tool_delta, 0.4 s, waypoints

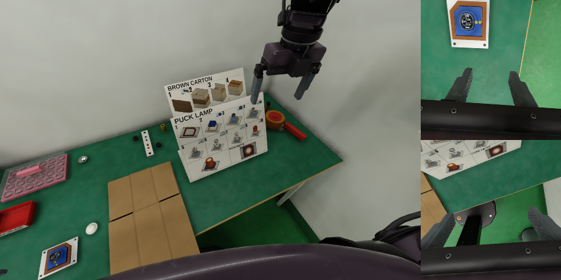R 170 253 349, 0 100 0, 99 0 16, 110. L -556 567 -33, 0 100 0, 37 0 -93, 54. Base. Camera 690, 0 78 63, 100 0 0

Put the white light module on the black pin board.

R500500500 L477515484500500564500 B500500500
